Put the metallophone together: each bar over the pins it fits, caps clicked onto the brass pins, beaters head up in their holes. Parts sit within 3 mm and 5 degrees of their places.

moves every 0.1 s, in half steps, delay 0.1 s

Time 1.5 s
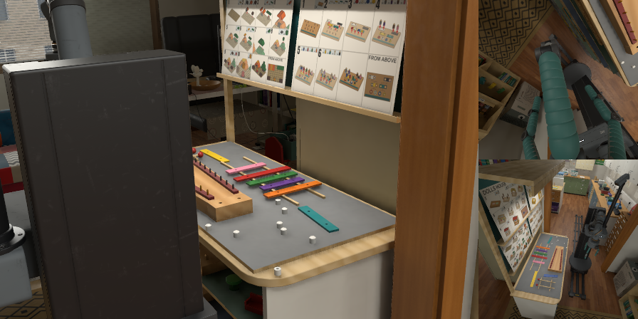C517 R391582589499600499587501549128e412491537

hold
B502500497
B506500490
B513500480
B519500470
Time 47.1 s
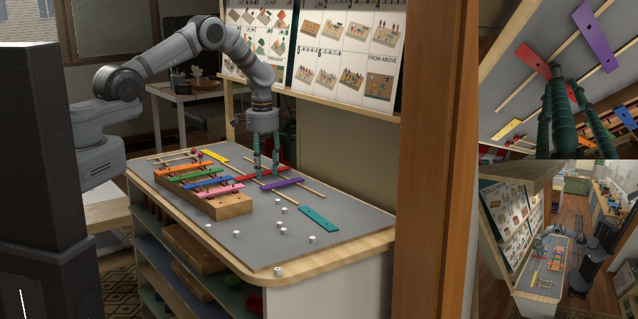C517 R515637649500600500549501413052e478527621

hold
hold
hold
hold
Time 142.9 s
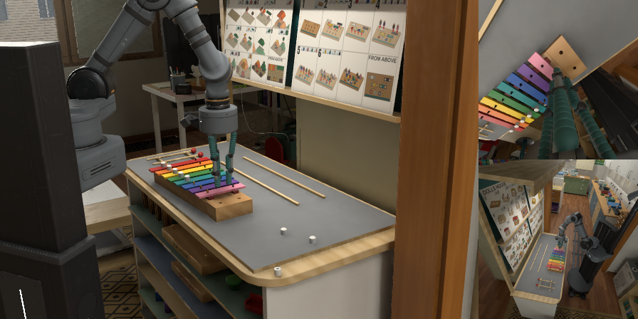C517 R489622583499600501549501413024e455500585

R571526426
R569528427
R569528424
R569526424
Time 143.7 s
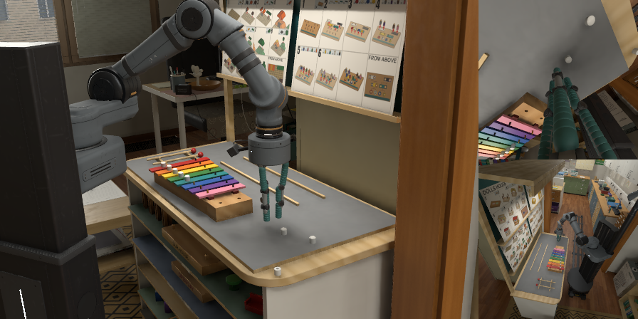C517 R519632551499600500549501413024e481516563

R529506469
R515502484
R506500495
hold
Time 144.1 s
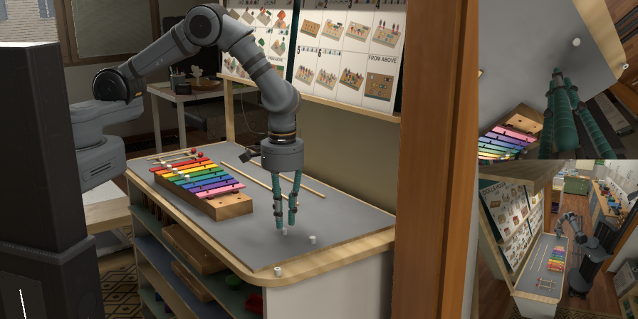C517 R523633547500600500549501413024e484518560

R500500500
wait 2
R500502500
R501506501
R501510501
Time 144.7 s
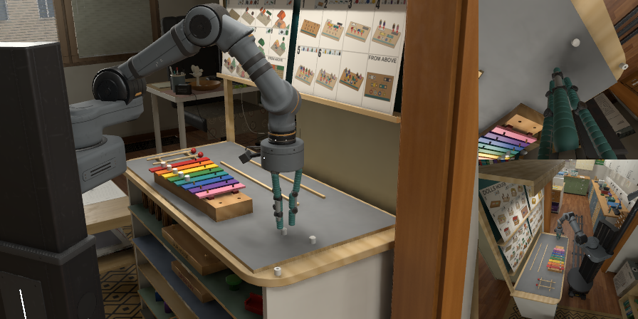C517 R524634547500600500549500413024e484518560

R500510500
R500510500
R500510500
R500510500
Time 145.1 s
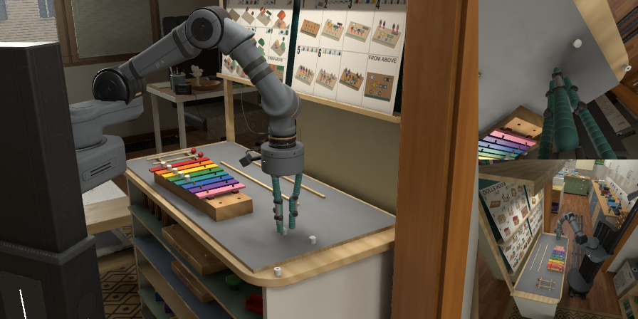C517 R524636547500600500549500413024e485520560

R500510500
R500510500
R500510500
R500508500
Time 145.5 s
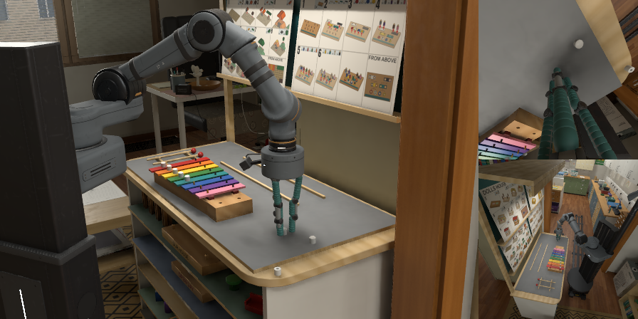C517 R524638547500600500549500413024e485521560

hold
hold
hold
R500500500499500501484
hold
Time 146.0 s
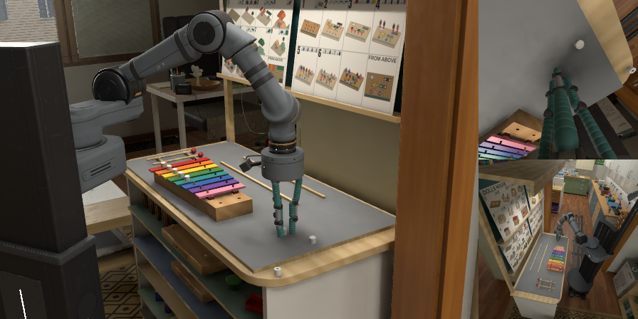C517 R524639547500600500549500413024e486522560

hold
hold
hold
hold
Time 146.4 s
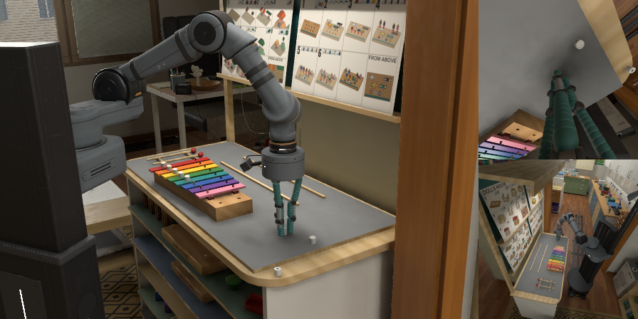C517 R524639547499600500549500413014e486522560

hold
hold
hold
hold
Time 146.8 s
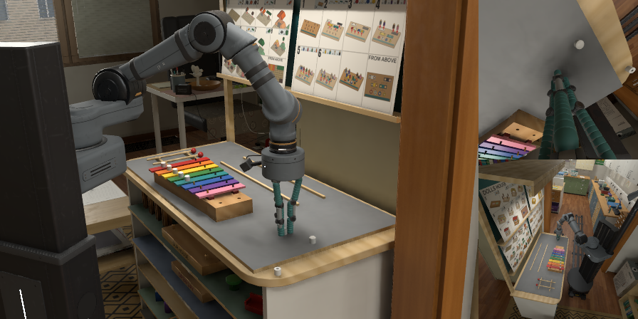C517 R524639547499600500549500413013e486522560

R499488501
R497478503
R490476509
R476478521500498500500
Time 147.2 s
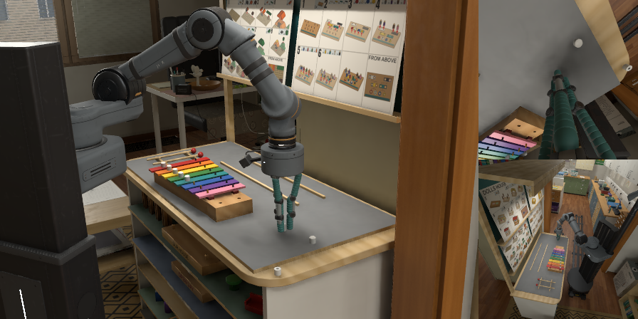C517 R523636547500600500549500413013e485520561

R455476543500494500500
R436474563500492500500
R427474571501494501500
R427476571500494503500
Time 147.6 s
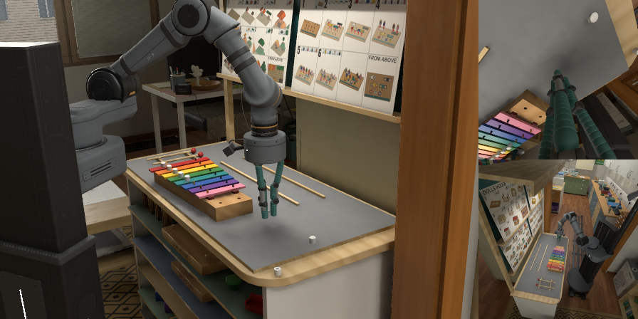C517 R510630560501600500553500415013e473510570

R428478573500492503500
R427478574500492503500
R427480574500494503500
R427482574500494503500
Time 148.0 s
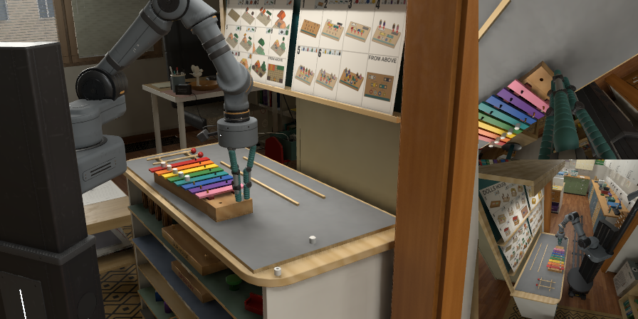C517 R496625574500600499557499418013e463504578

R427484574501492501500
R427484574501492501500
R425488572501494501500
R424492568501494501500
